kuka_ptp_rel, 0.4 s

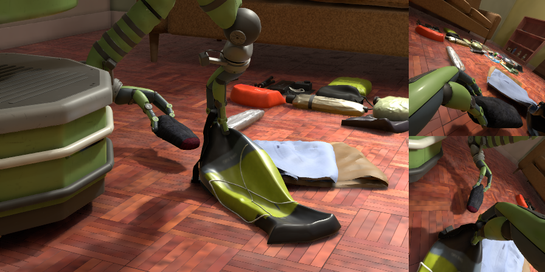R joints -51 103 -23 53 -121 -48 50, 465 322 132, 17 -1 -99, -71 70 -12, 0, tips 14 45 146, 24 55 145, 6 55 146. L joints 60 93 -33 109 -39 -109 62, 241 476 75, 77 -35 -54, -41 -91 0, 32, tips 12 -10 146, 24 -56 145, 6 -57 146. Torso joints 11. Camera 948 -1071 552, -34 89 -29, 93 37 3

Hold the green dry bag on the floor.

L: PTP_REL {A1 3.36, A2 -2.76, A3 9.77, A4 3.15, A5 -3.14, A6 5.35, A7 -10.25}
L: GRIP(16.6)
